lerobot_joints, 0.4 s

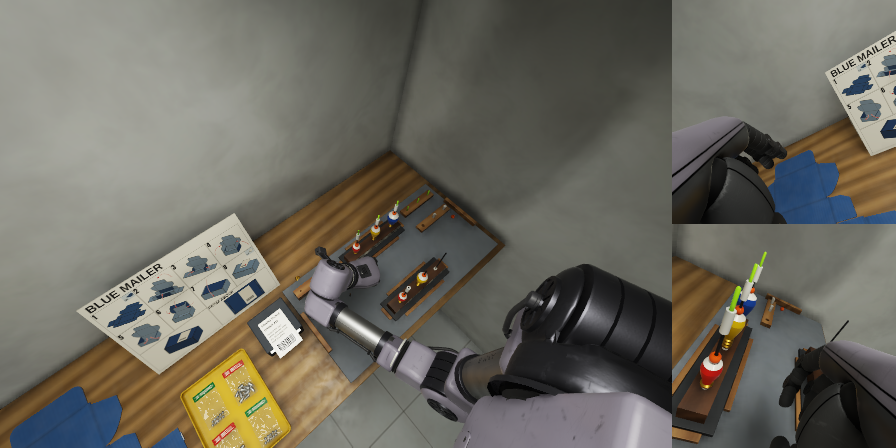R joints -5 -5 85 -41 -95 124, 329 -353 135, 10 -7 -99, -50 -87 2, 15, tips 15 25 108, 23 66 110, 5 44 74, -11 40 66, -27 38 59. L joints 3 26 131 21 -94 17, 450 340 395, 0 0 -100, -100 0 0, 96, tips 15 12 123, 26 -105 124, 5 -106 125, -16 -106 122, -40 -102 103. Torso joints 751. Base. Head -54 60. Camera 199 -54 987, 29 -40 -87, -81 -58 0
{"right_j1.pos": -4.6, "right_j2.pos": -4.9, "right_j3.pos": 85.2, "right_j4.pos": -40.5, "right_j5.pos": -95.4, "right_j6.pos": 123.9, "right_grip.pos": 15, "right_thumb_x.pos": 15.5, "right_thumb_y.pos": 25.2, "right_thumb_z.pos": 108.4, "right_index_x.pos": 22.6, "right_index_y.pos": 66.4, "right_index_z.pos": 109.9, "right_middle_x.pos": 5.0, "right_middle_y.pos": 43.6, "right_middle_z.pos": 74.0, "right_ring_x.pos": -11.3, "right_ring_y.pos": 39.7, "right_ring_z.pos": 66.0, "right_little_x.pos": -27.0, "right_little_y.pos": 37.5, "right_little_z.pos": 59.5, "left_j1.pos": 3.0, "left_j2.pos": 25.9, "left_j3.pos": 130.9, "left_j4.pos": 21.2, "left_j5.pos": -93.7, "left_j6.pos": 16.6, "left_grip.pos": 100, "left_thumb_x.pos": 15.0, "left_thumb_y.pos": 12.0, "left_thumb_z.pos": 123.1, "left_index_x.pos": 25.9, "left_index_y.pos": -105.4, "left_index_z.pos": 124.4, "left_middle_x.pos": 5.0, "left_middle_y.pos": -106.2, "left_middle_z.pos": 125.3, "left_ring_x.pos": -16.1, "left_ring_y.pos": -106.3, "left_ring_z.pos": 121.7, "left_little_x.pos": -39.7, "left_little_y.pos": -102.0, "left_little_z.pos": 103.2, "t1.pos": 750.7, "forward.pos": 0.0, "left.pos": 0.0, "turn_left.pos": 0.0, "pan.pos": -54.3, "tilt.pos": 60.3}

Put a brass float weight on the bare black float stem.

{"right_j1.pos": 2.4, "right_j2.pos": -4.1, "right_j3.pos": 72.9, "right_j4.pos": -36.2, "right_j5.pos": -94.7, "right_j6.pos": 135.4, "right_grip.pos": 14, "right_thumb_x.pos": 15.5, "right_thumb_y.pos": 26.7, "right_thumb_z.pos": 107.9, "right_index_x.pos": 22.6, "right_index_y.pos": 65.4, "right_index_z.pos": 109.8, "right_middle_x.pos": 5.0, "right_middle_y.pos": 43.6, "right_middle_z.pos": 73.9, "right_ring_x.pos": -11.3, "right_ring_y.pos": 40.8, "right_ring_z.pos": 66.1, "right_little_x.pos": -27.2, "right_little_y.pos": 37.3, "right_little_z.pos": 58.7, "left_j1.pos": 3.0, "left_j2.pos": 25.9, "left_j3.pos": 130.9, "left_j4.pos": 21.3, "left_j5.pos": -93.7, "left_j6.pos": 16.6, "left_grip.pos": 100, "left_thumb_x.pos": 15.0, "left_thumb_y.pos": 11.9, "left_thumb_z.pos": 123.1, "left_index_x.pos": 25.9, "left_index_y.pos": -105.4, "left_index_z.pos": 124.4, "left_middle_x.pos": 5.0, "left_middle_y.pos": -106.2, "left_middle_z.pos": 125.3, "left_ring_x.pos": -16.1, "left_ring_y.pos": -106.3, "left_ring_z.pos": 121.7, "left_little_x.pos": -39.7, "left_little_y.pos": -102.0, "left_little_z.pos": 103.2, "t1.pos": 750.7, "forward.pos": 0.1, "left.pos": 0.2, "turn_left.pos": 0.0, "pan.pos": -54.3, "tilt.pos": 60.3}
